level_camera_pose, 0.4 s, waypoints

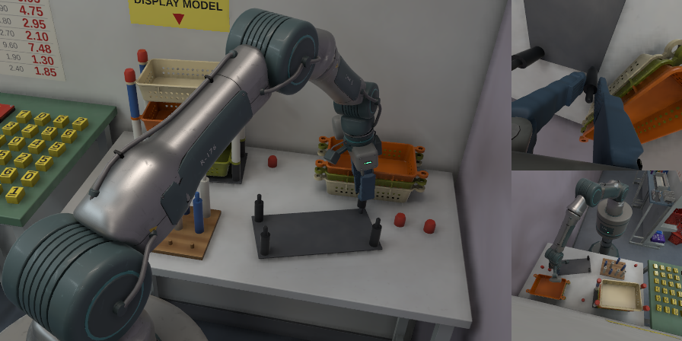R 258 778 1002, 19 98 6, -14 -3 99, 19. Base. Camera 849, 1 59 81, 100 -1 0
R565695501519598506486497599019 B500500500

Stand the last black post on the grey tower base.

R565700501519598506486497599010
